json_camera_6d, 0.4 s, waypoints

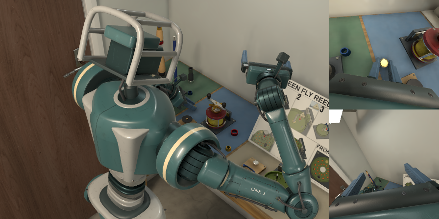R 296 -153 1357, 10 -60 80, 99 14 -2, 110. L 124 -16 2032, 72 43 55, 20 63 -75, 22. Base. Camera 1336, -4 -76 -65
{"right": {"position": [0.296, -0.153, 1.357], "rotation": [0.101, -0.789, -0.605, 0.990, 0.142, -0.020], "gripper": 0.110}, "left": {"position": [0.124, -0.016, 2.032], "rotation": [0.666, -0.650, -0.367, 0.202, 0.630, -0.750], "gripper": 0.022}, "base": [0.000, 0.000, 0.000]}

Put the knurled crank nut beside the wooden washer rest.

{"right": {"position": [0.296, -0.153, 1.357], "rotation": [0.101, -0.790, -0.605, 0.990, 0.142, -0.020], "gripper": 0.110}, "left": {"position": [0.124, -0.015, 2.033], "rotation": [0.666, -0.650, -0.367, 0.202, 0.630, -0.750], "gripper": 0.037}, "base": [0.000, 0.000, 0.000]}
